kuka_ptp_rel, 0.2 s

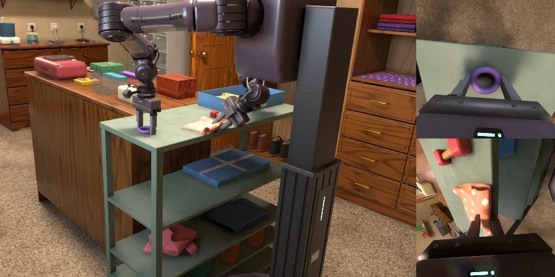R joints 74 20 -130 128 -36 -84 75, 309 -23 922, 68 21 -70, -72 0 -70, 23. L joints 83 42 -107 97 -69 -8 54, 460 197 912, 0 0 -100, 100 0 0, 66. Torso joints 835. Base. Camera -654 1027 1362, 65 -68 -33, -71 -70 5

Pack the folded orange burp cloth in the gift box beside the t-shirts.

R: PTP_REL {A1 -0.47, A2 -1.08, A3 -1.03, A4 -0.42, A5 0.41, A6 -0.91, A7 0.68}
R: GRIP(16.4)
L: PTP_REL {A1 0.04, A2 0.04, A3 0.08, A4 0.19, A5 -0.14, A6 0.02, A7 0.31}
L: GRIP(64.4)
SET_base({forward 0.3, left 0.0, turn_left 0.00})
